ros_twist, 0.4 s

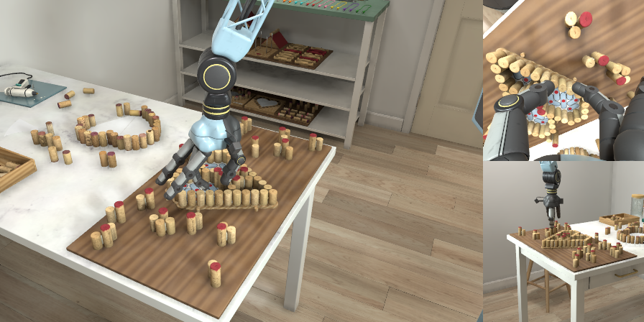R 668 -214 112, 2 1 -100, 84 54 3, 30, tips 0 -28 176, 30 125 157, 0 25 178, -30 125 157. Camera 534 640 722, 7 -84 -54, -99 -10 2

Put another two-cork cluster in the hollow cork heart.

twist: {linear: {x: 0.094, y: 0.168, z: -0.005}, angular: {x: 0.00, y: 0.00, z: 0.04}}
gripper: {position: 0.030}
thumb: {thumb_x: 0.000, thumb_y: 0.000, thumb_z: 0.000}
index: {index_x: 0.000, index_y: 0.000, index_z: 0.000}
middle: {middle_x: 0.000, middle_y: 0.000, middle_z: 0.000}
ring: {ring_x: 0.000, ring_y: 0.000, ring_z: 0.000}
